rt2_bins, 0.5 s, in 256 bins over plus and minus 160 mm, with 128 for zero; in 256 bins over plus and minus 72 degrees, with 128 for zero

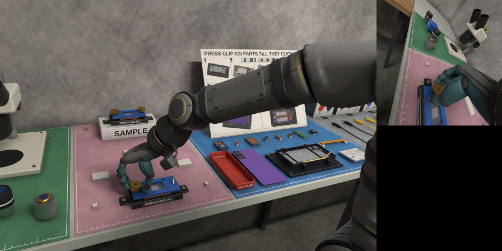R 464 74 39, -2 -1 -100, 92 39 -2, 28, tips 13 19 105, 20 60 105, 6 60 105. Base. Camera 107 358 407, 57 -70 -43, -75 -65 7

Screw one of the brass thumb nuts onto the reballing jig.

0 128 127 128 129 128 223 167 128 128 128 128 128 128 128 128 128 128 128 128
